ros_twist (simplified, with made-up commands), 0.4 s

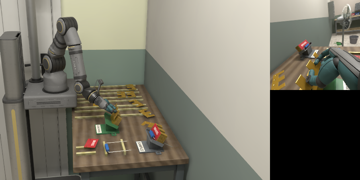R 364 -328 951, 83 0 -56, 0 -100 0, 10, tips 15 23 91, 15 54 92, 6 38 52. Base. Camera 157 -1789 1626, 19 92 -36, 98 -19 3

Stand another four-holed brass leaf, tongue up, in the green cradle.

twist: {linear: {x: -0.016, y: 0.000, z: -0.052}, angular: {x: 0.00, y: 0.00, z: 0.00}}
gripper: {position: 0.000}
thumb: {thumb_x: 0.000, thumb_y: 0.000, thumb_z: 0.000}
index: {index_x: 0.000, index_y: 0.000, index_z: 0.000}
middle: {middle_x: 0.000, middle_y: 0.000, middle_z: 0.000}
cmd_vel: {linear: {x: 0.000, y: 0.000}, angular: {z: 0.000}}
